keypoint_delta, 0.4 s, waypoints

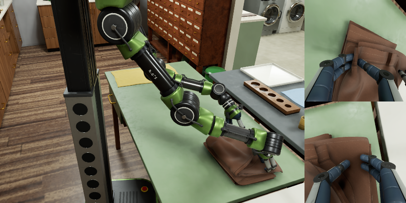R 502 832 834, 36 92 14, 26 4 -96, 24, tips 0 -21 145, 12 20 147, -12 20 146. L 435 832 1058, 28 94 -21, 53 -33 -78, 6, tips 0 12 143, 12 -10 145, -12 -12 145. Base. Camera 1687, 0 52 85, 100 0 0

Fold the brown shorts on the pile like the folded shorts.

R500505500498499505501500497t500500500i500500500m500508503 L502488500496503506502499496t500485493i500512495m500514494 B500500500
